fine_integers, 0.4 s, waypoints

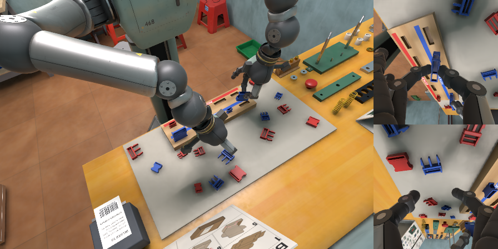R 580 -47 97, 3 39 -92, -99 -10 -7, 51, tips 0 -35 145, 23 102 130, 0 34 147, -23 103 129. L 474 116 125, -20 -18 -96, 92 -38 -11, 5, tips 0 11 144, 23 -80 145, 0 -12 146, -23 -78 145. Base. Camera 841 -244 646, -56 20 -80, 48 87 -12
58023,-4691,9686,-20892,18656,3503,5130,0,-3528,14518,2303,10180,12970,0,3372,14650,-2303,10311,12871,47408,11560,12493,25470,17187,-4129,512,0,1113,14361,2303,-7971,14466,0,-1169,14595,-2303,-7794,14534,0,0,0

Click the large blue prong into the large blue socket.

58975,-3591,5956,-24348,19289,292,5198,0,-3619,14522,2303,10229,12922,0,3432,14644,-2303,10278,12925,45668,14073,8870,23238,22721,-3597,0,0,-1689,12603,2303,-7949,14478,0,3193,11362,-2303,-7765,14552,-2,-3,3
